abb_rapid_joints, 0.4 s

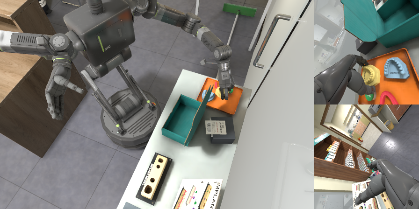R joints 12 130 22 137 -114 82 21, 406 -367 521, 99 -2 -10, -6 -93 -36, 96, tips 15 -12 123, 21 106 124, 4 106 125, -13 107 122, -28 104 102. L joints 46 47 -38 81 67 -57 -29, 587 320 69, 17 10 -98, -75 66 -6, 68, tips 15 -6 124, 24 -89 125, 6 -89 125, -10 -40 59, -21 -40 54. Torso joints 302. Base. Camera 900 -376 1135, -41 30 -86, 67 74 -5
T_ROB_R: MoveAbsJ [12.0,129.7,21.8,136.8,-114.0,82.1,20.8], vmax, fine, tool0;
T_ROB_R: g_MoveTo 96.0;
T_ROB_R: Set_thumb [14.9,-12.0,123.1];
T_ROB_R: Set_index [21.1,105.6,124.2];
T_ROB_R: Set_middle [3.9,106.3,125.3];
T_ROB_R: Set_ring [-12.5,106.7,121.6];
T_ROB_R: Set_little [-28.2,104.4,102.2];
T_ROB_L: MoveAbsJ [46.0,47.2,-38.4,80.7,67.2,-57.0,-29.5], vmax, fine, tool0;
T_ROB_L: g_MoveTo 68.0;
T_ROB_L: Set_thumb [15.2,-6.0,124.5];
T_ROB_L: Set_index [24.2,-88.7,125.4];
T_ROB_L: Set_middle [5.9,-89.4,125.2];
T_ROB_L: Set_ring [-9.5,-39.9,59.3];
T_ROB_L: Set_little [-21.1,-39.8,53.7];
Set_torso [302.2];
Set_base [0.0,0.0,0.0];

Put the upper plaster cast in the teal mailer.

T_ROB_R: MoveAbsJ [12.1,129.7,21.8,136.7,-113.9,82.0,20.7], vmax, fine, tool0;
T_ROB_L: MoveAbsJ [33.1,63.0,-33.6,106.3,68.1,-51.8,-14.3], vmax, fine, tool0;
T_ROB_L: g_MoveTo 52.9;
T_ROB_L: Set_thumb [16.2,-28.3,122.4];
T_ROB_L: Set_index [23.0,-77.8,125.3];
T_ROB_L: Set_middle [6.0,-77.4,124.0];
T_ROB_L: Set_ring [-10.5,-41.7,56.6];
T_ROB_L: Set_little [-21.2,-40.8,51.6];
